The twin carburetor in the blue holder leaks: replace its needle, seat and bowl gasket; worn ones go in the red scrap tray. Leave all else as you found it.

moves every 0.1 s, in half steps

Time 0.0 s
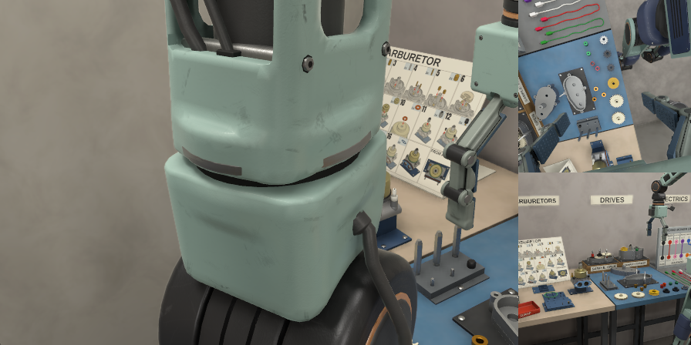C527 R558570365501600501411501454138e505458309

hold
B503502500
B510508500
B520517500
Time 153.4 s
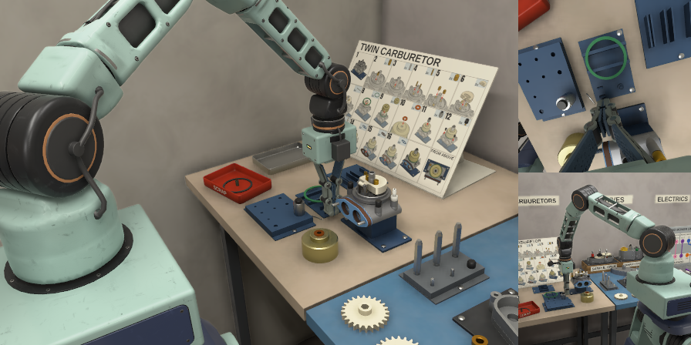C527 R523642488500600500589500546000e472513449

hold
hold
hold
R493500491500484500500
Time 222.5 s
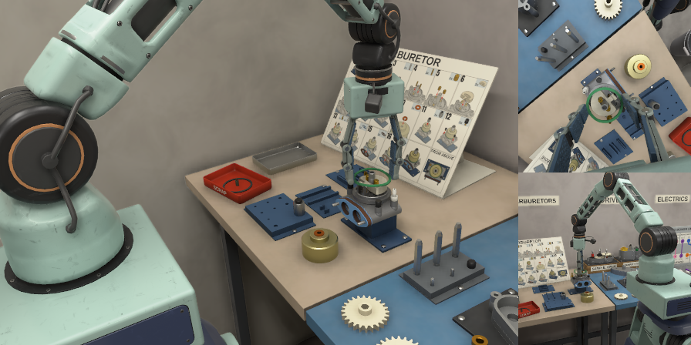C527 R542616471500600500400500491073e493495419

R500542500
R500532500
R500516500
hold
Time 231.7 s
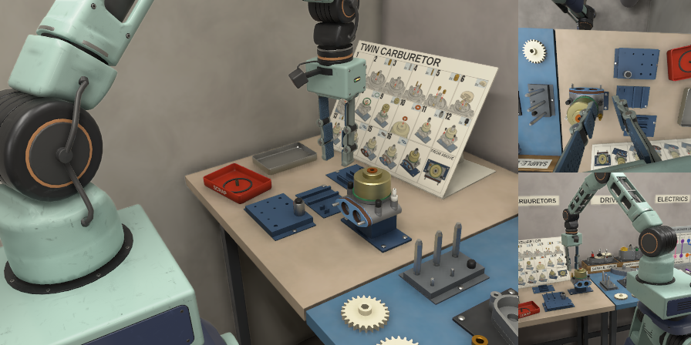C527 R524606480500600500425500566036e476487426

R427536535500428500500
R431550532500428500500
R445564526500428502500e516526516
R462574518500430502500
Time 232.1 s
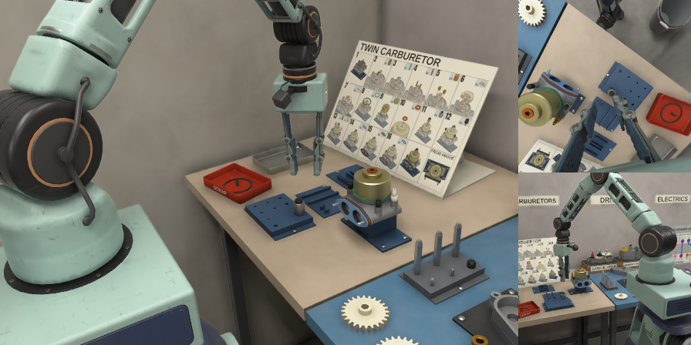C527 R510617487500600499401501516036e476490430

R479568510502440502500
R489554505502454502500
R496530500502476500500
R500510500500492500500
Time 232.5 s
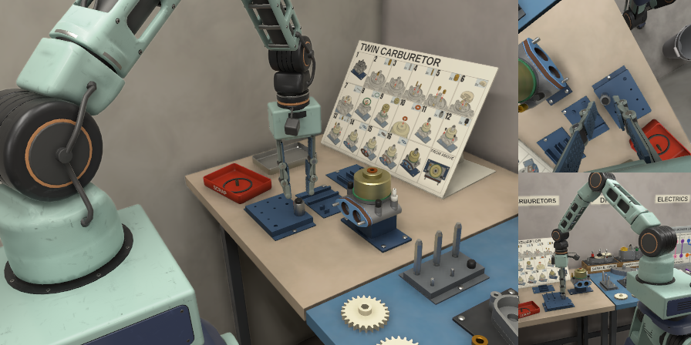C527 R507629488500600500402500482036e480496433

hold
hold
R500518498
R498536498
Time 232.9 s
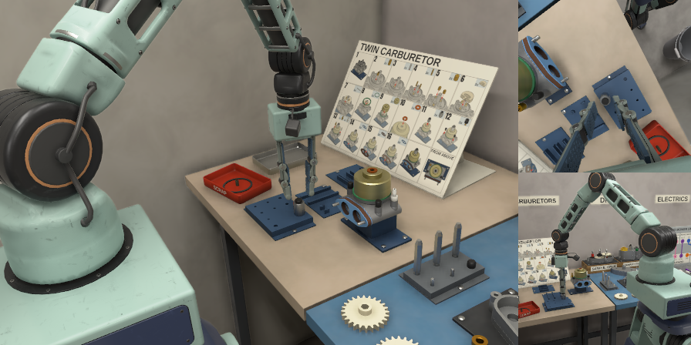C527 R507630488500600500402500481036e481497433

R498544500
R500540502
R500524500
hold
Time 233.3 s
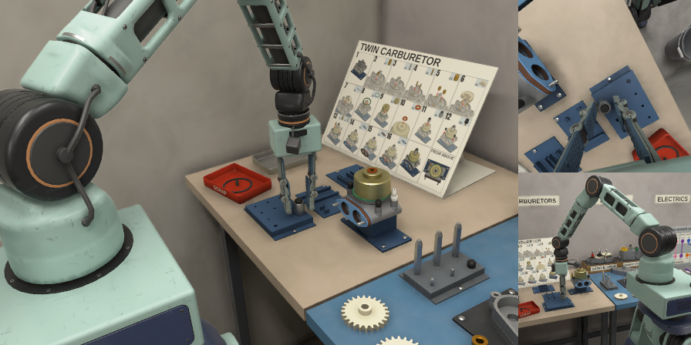C527 R506638488500600500402500481036e482502436

hold
R500500500500500500478
hold
hold
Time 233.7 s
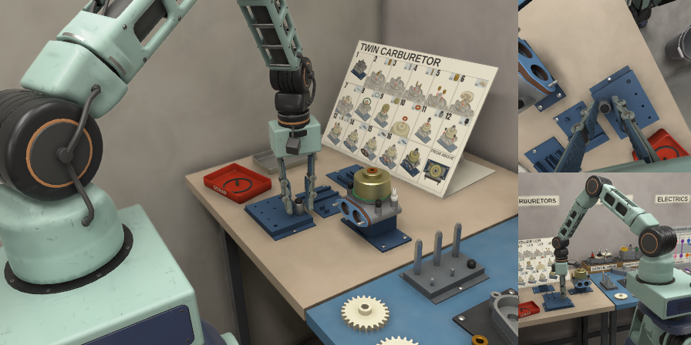C527 R506638488500600500402500481027e482502436

hold
hold
hold
hold
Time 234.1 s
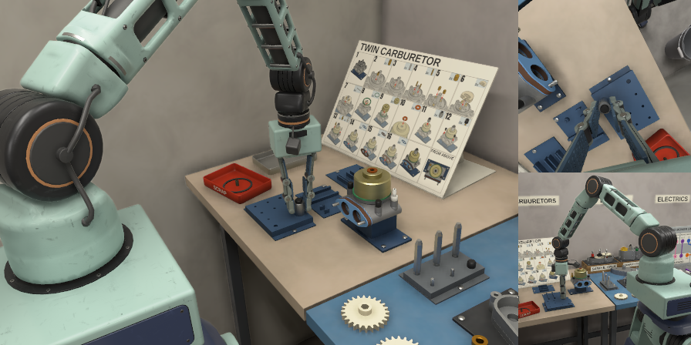C527 R506638488500600500402500481022e482502436

hold
R500484500
R500464500500496500500
R502442500502472500500
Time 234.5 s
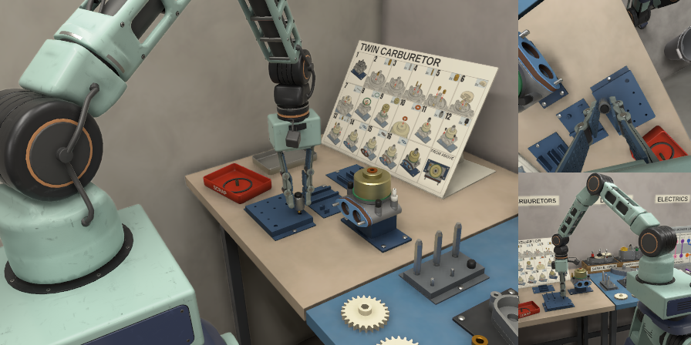C527 R506633488500600500403500477022e482500435

R506426497502444500500
R513418492500432500500
R523420489498430500500
R533424488498430502500
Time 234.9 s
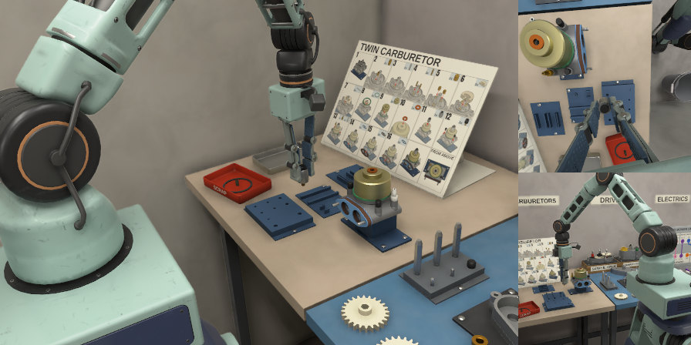C527 R510616486501600500426500433022e483491425

R540430483500430502500
R554440476500428502500
R561452471500430500500
R569464470500430500500
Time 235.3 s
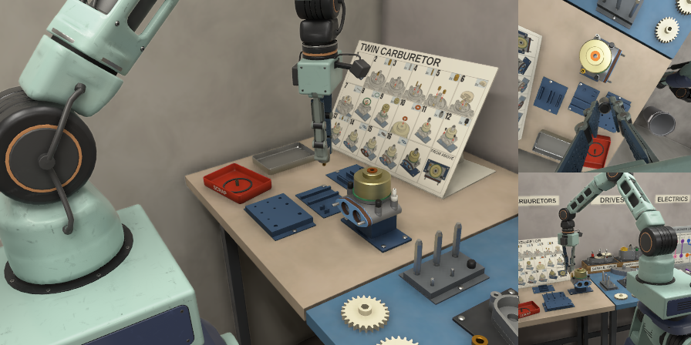C527 R522603481500600500470500404022e488488415

R573474467500428500500
R575486465500428502500
R575494465502430502500e546526461
R561502471502444500500e539526467
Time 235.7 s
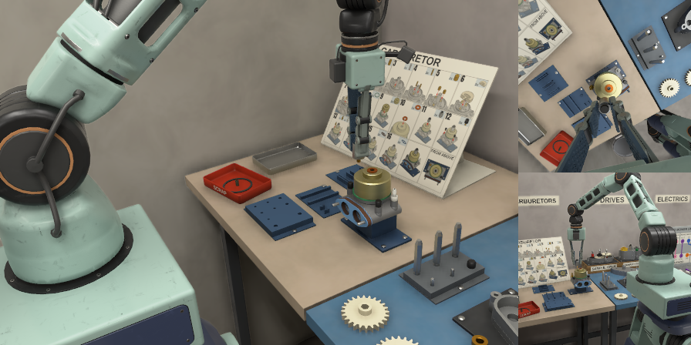C527 R538600473499600500522500402022e497492406

R542506479500458498500
R521504492500476498500
hold
R500500500
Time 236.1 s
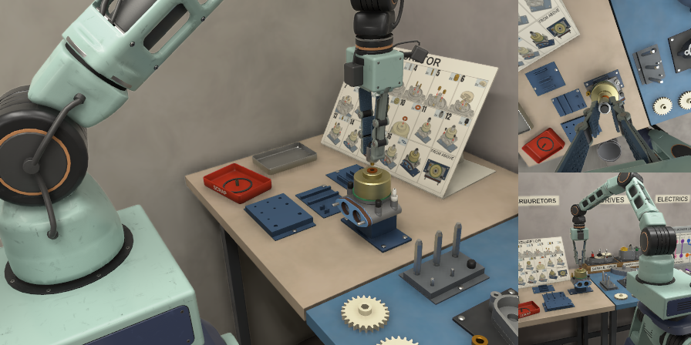C527 R542601471500600500536500407022e501494404

hold
hold
R500504500
R500510498
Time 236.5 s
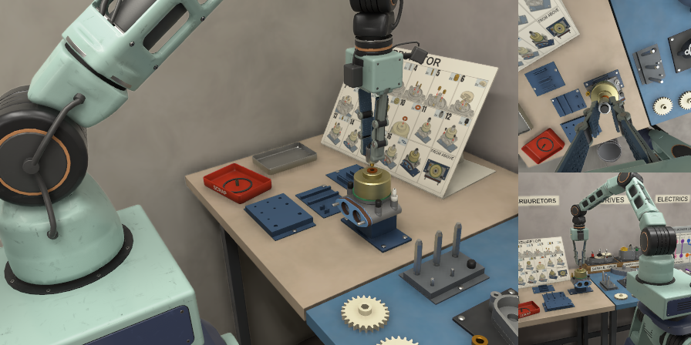C527 R542602471500600500536500407022e501494404

R500512498
R500512500
R500512500
R500510500
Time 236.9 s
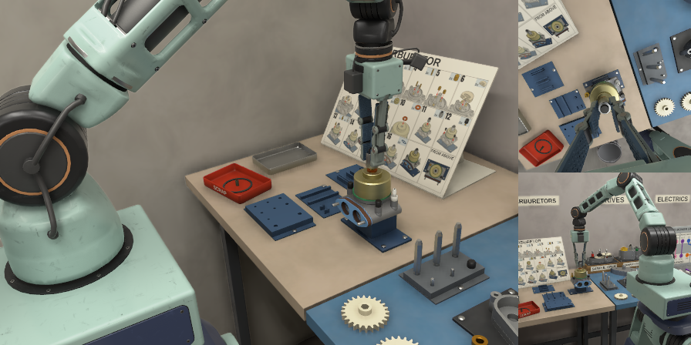C527 R542605471500600500536500407023e501495404

R500506500
hold
hold
R500502500500546500500
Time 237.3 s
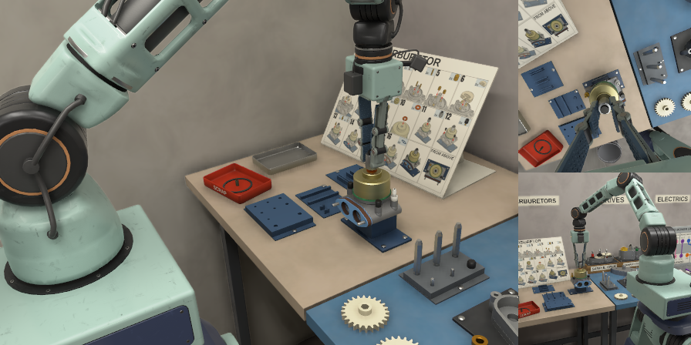C527 R542605471500600500532500405022e501496404

R500502500500590500500
R500502502498606500500
R500502502498608500500
R500502502498606500500
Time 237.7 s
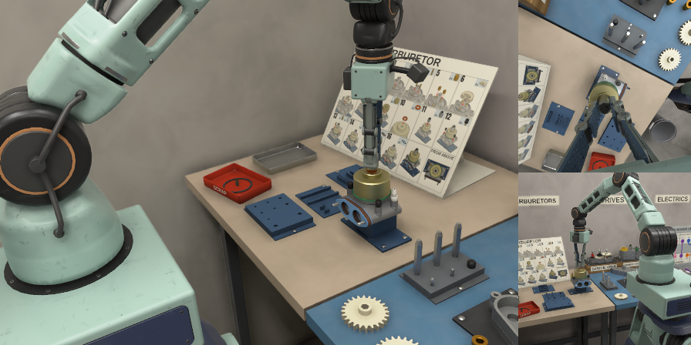C527 R542605471500600500455500411022e497493409

R500502502498606498500
R500502502498608498500e482494522
R500502502498606500500
R500502502498606500500
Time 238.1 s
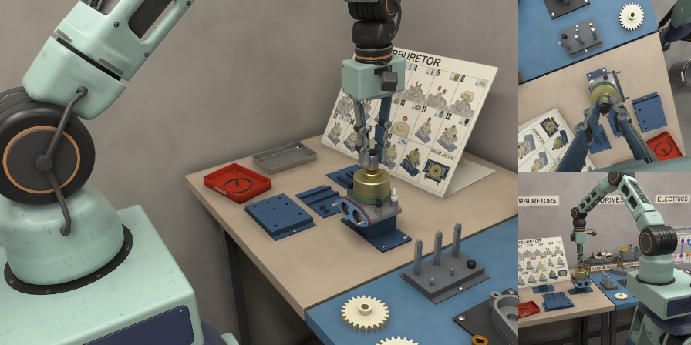C527 R542605471500600500404500471022e493491413

R500502502498608500500
R500502502498608500500
R500502502498606500500
R500502502498606500500
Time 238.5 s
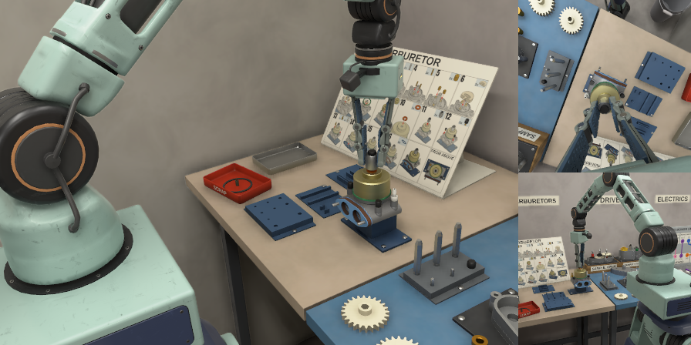C527 R542605471500600500413500549022e488491419

R500502502500608500500
R500502502500608498500
R500502502498608498500
R500502502498606498500
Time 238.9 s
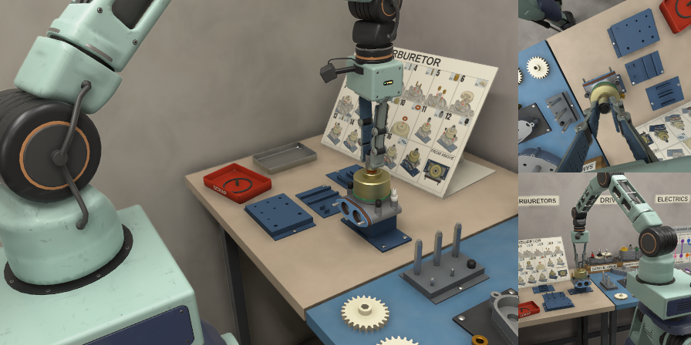C527 R542605471500600500476500597022e483491424

R500504502498606498500e482502522
R500504502498608498500
R500504502498608498500
R500504502498606498500
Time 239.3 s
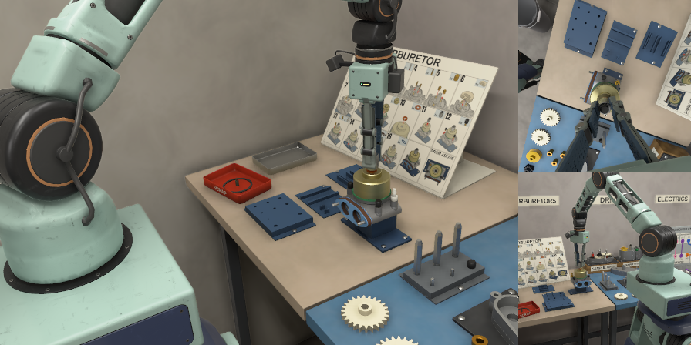C527 R542605471500600501553499585022e479491429

R500504502498606500500
R500504502498608500500
R500504502498608500500
R500504502498606500500
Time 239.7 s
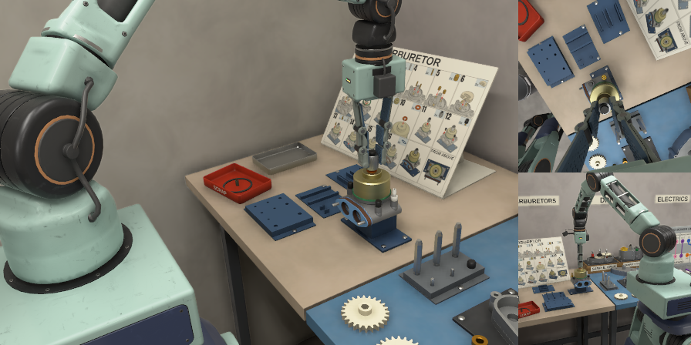C527 R542605472500600501598500520022e475493435

R500504502498600500500
R500502502498562500500
R500502502498522500500
hold
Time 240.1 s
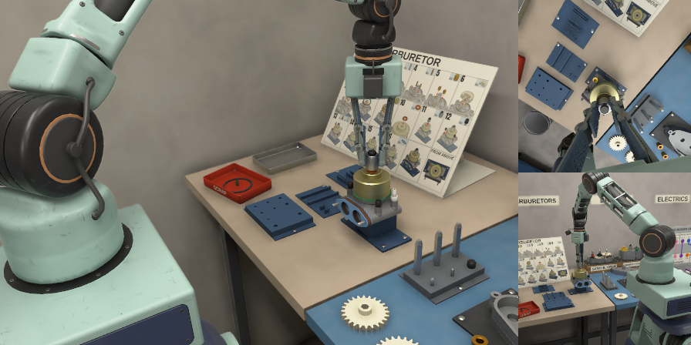C527 R542605472500600500598500482022e472495438

hold
R500504502500498500510
hold
hold
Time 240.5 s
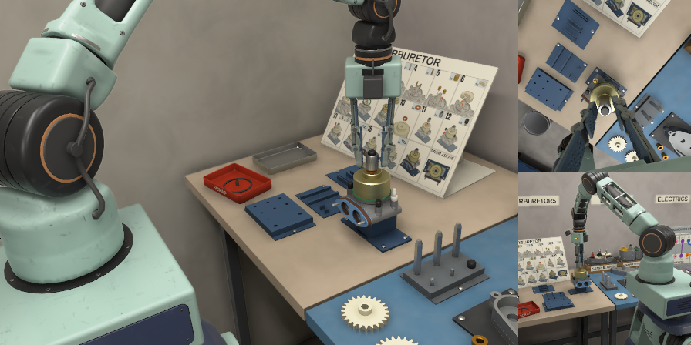C527 R542606472500600500598500482033e472495438

hold
R498500498500492500500
R498500500500456500500
R500500500500418502500e521490475
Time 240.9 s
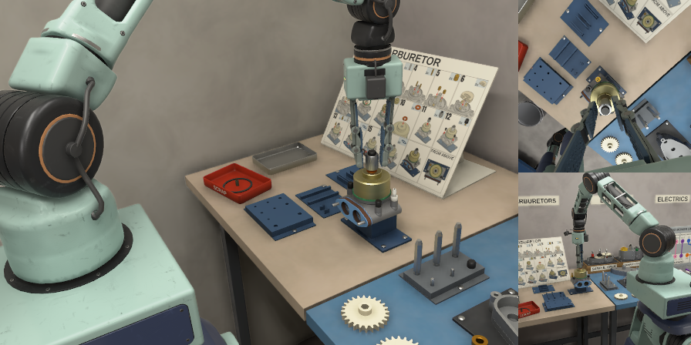C527 R542606472500600500600500505033e472495438

R502500500500398502500
R502498500502394502500
R498500500502394500500
R500500498500394500500
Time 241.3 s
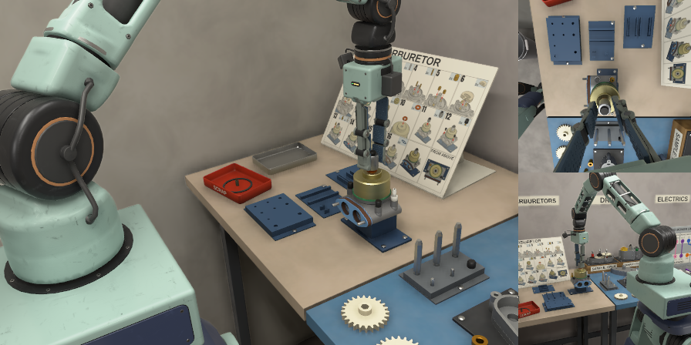C527 R542606472500600500567500574033e477492432

R500500500500394502500
R500500500500394502500
R500500500502394502500
R500500500502394502500
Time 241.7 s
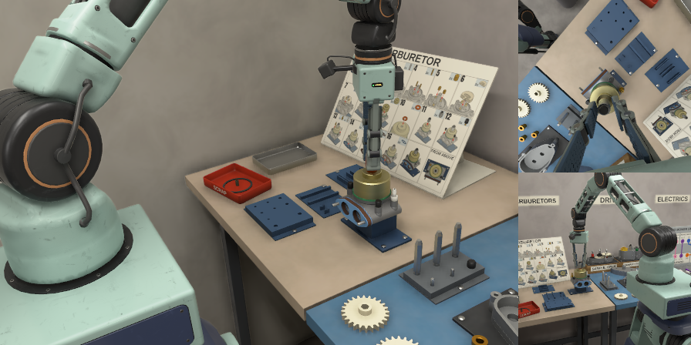C527 R542606472500600500493500600033e482491427

R502500500500394500500
R500500500500394500500
R498500500502394502500
R500500498502396502500e525500469
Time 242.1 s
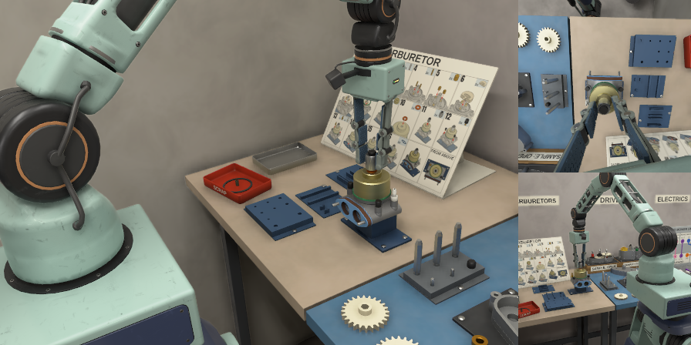C527 R542606472500600500424500565033e486491422

R502498500500394500500
R500498500500394500500
R500500500500394502500
R500502498500394502500
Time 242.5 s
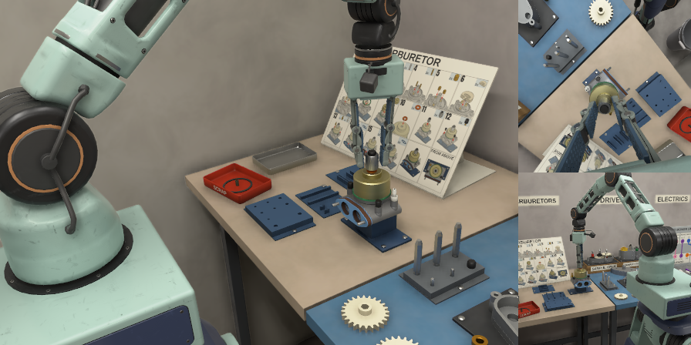C527 R542605471500600499400500490033e490491417

R500500500502396500500
R500500500502394500500
R500500500500394502500
R500502500500396502500e527512473
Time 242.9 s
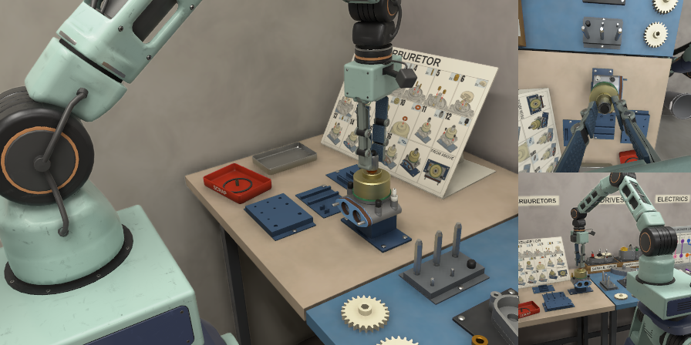C527 R542606471500600500438500422033e495492412

R500500500502396500500
R500498500502396500500
R500500500500394500500
R502502500500400500481
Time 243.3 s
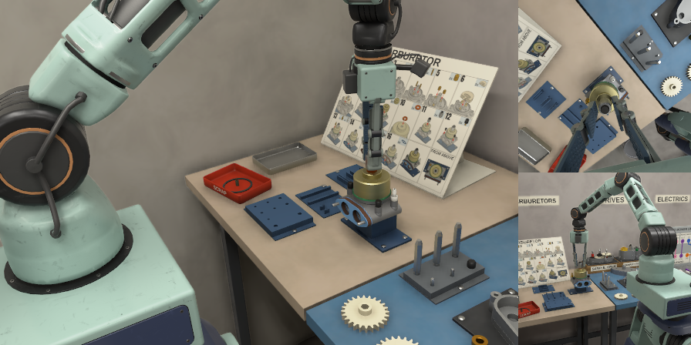C527 R542606471501600500511500401033e499495407

R500500500500438502500
hold
R500500500500498500500
hold
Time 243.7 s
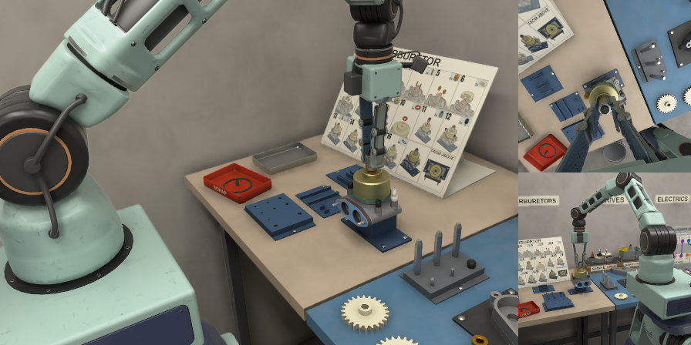C527 R542605471500600500529500404023e501496405

hold
R500500500500508500500
R500500500500544500500
R500500500500584500500
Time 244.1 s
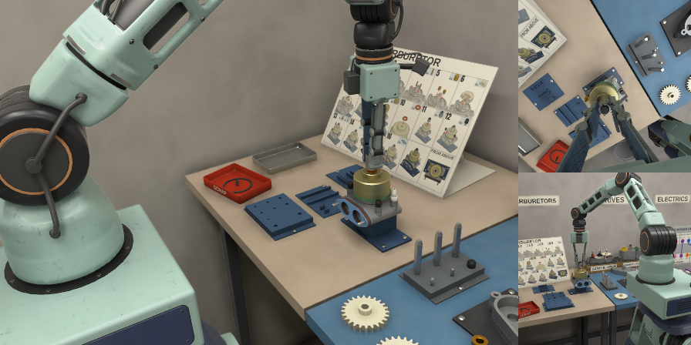C527 R542605471500600500507500400022e500495406

R500500500500602500500
R500500500500606498500
R500500500498606498500e482490520
R500500502498606500500
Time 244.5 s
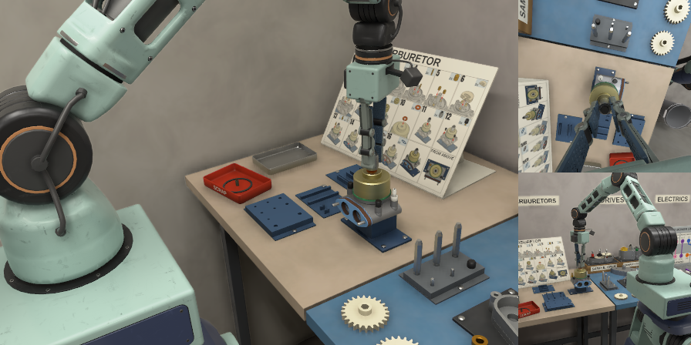C527 R542605471500600500433500426022e496493410

R500500502498606500500
R500500502498604500500
R500500502498604500500
R500500502498606500500
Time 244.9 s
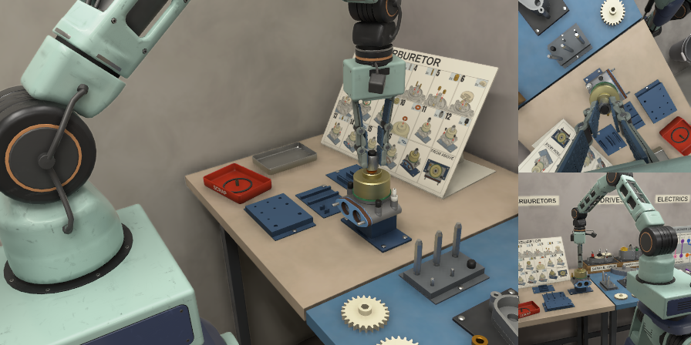C527 R542605471500600500400500495022e491491415

R500500502498606500500
R500500502498606500500
R500500502498604500500
R500500502498604498500
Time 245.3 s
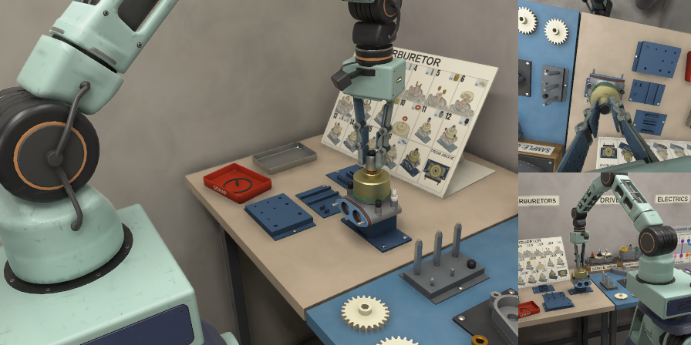C527 R542605471500600500427500568022e487490421

R500500502498606498500e482500520
R500500500500606498500
R502500500500606498500
R502500500498606498500
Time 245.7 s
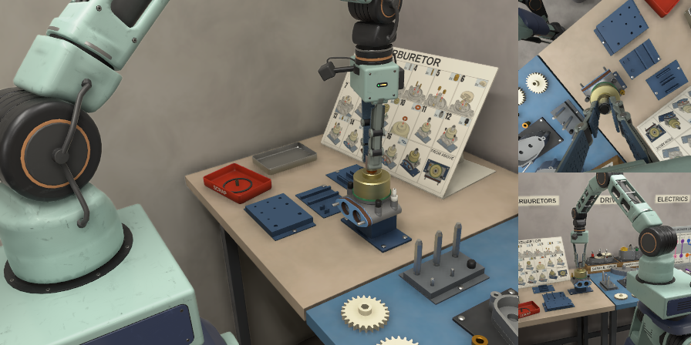C527 R542605471500600501498499600022e483490425

R502500500498606498500
R502500500498606498500
R500500500498606498500
R502500500498606500500
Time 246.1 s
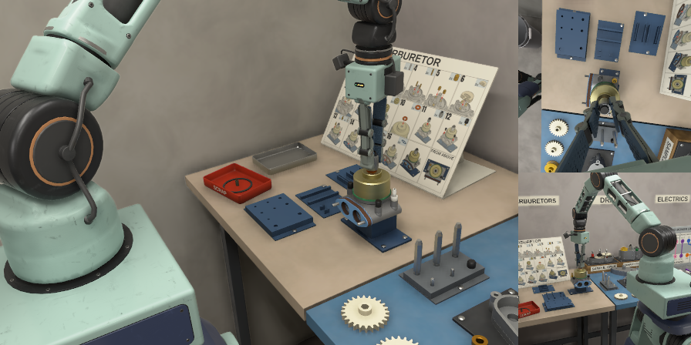C527 R542606472500600501570499571022e478491431

R502500500498606500500
R502500500496606500500
R500500500496606498500e482512522
R500500500498598498500
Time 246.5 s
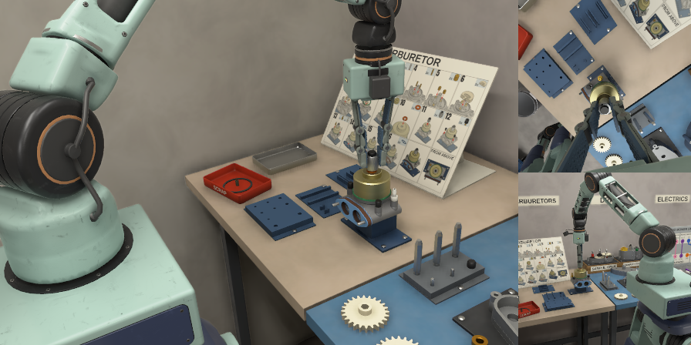C527 R542606472500600500600500500022e474494436

R500500500500560500500
R500500500500522500500
hold
hold
R500500500500500500510
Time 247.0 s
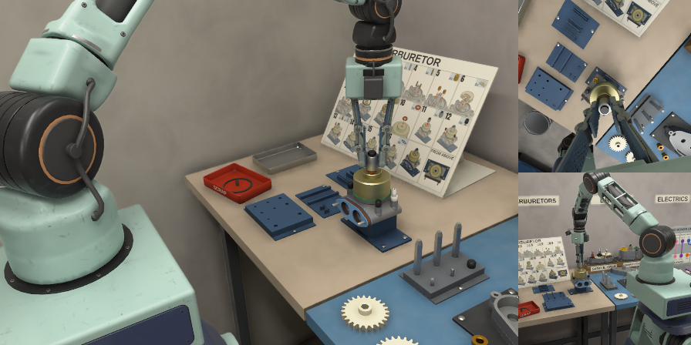C527 R542606472500600500598500482022e473495437

hold
hold
hold
R500500498500492500500
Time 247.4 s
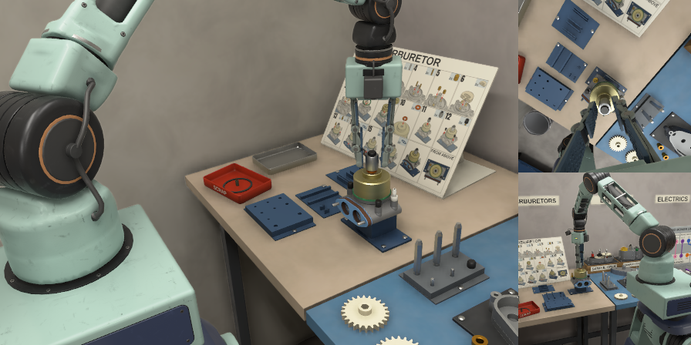C527 R542606472500600500598500482033e473495437

R500500498500456500500
R500500500500416500500
R500500500500398500500
R500500500500394502500
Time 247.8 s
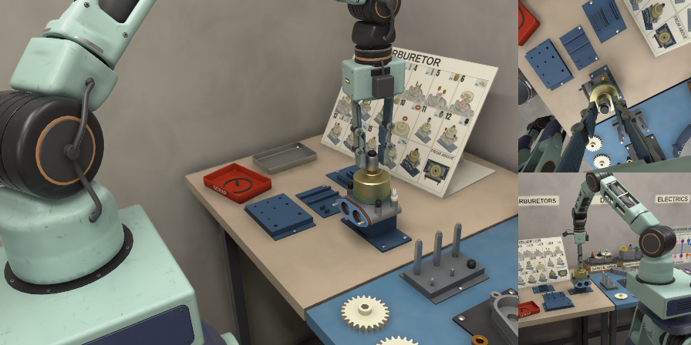C527 R542606472500600500594500534033e475493434

R500500500500394502500
R502500500502394502500
R500500500502394502500
R500500500502396500500
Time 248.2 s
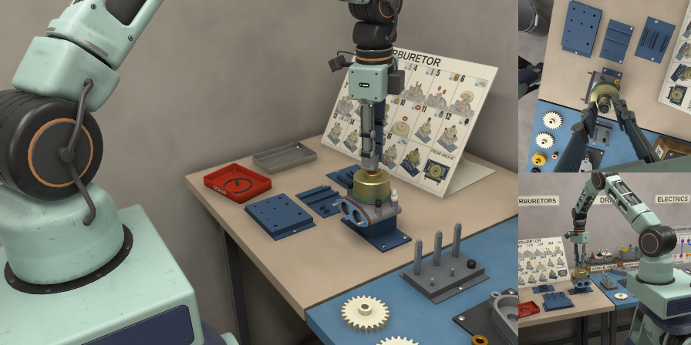C527 R542606471500600500541500591033e480492429

R500500500500396500500
R500500500500394500500
R500500500500394502500
R500498500500394502500
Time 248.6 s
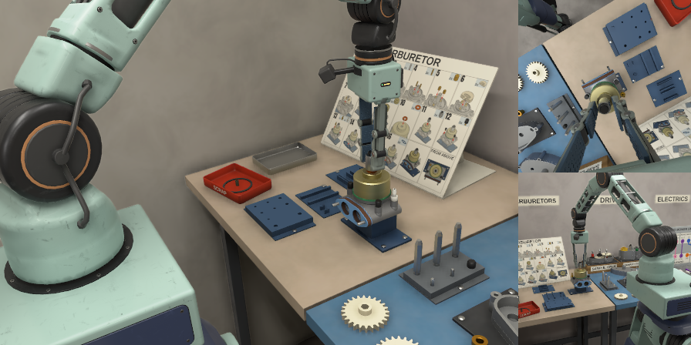C527 R542606471500600500464500593033e484491425

R500500500502394502500e525498471
R500500500502394502500
R500500500500394500500
R498500502500396500500
